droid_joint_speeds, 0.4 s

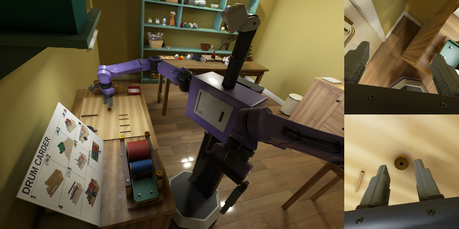R joints 64 94 111 93 59 103 -46, 417 -570 69, 0 0 -100, 22 -97 0, 39. L joints 152 66 54 121 69 94 23, 489 270 295, 50 1 -87, 3 -100 0, 94. Torso joints 763. Base. Camera 754 355 698, -58 -57 -58, -76 64 13

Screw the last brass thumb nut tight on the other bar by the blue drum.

[-0.05, -0.01, -0.17, -0.01, 0.12, -0.31, 0.13, 0.58, 0.00, 0.00, 0.00, 0.00, 0.00, 0.00, 0.00, 0.00, 0.000, 0.000, 0.000, 0.000]
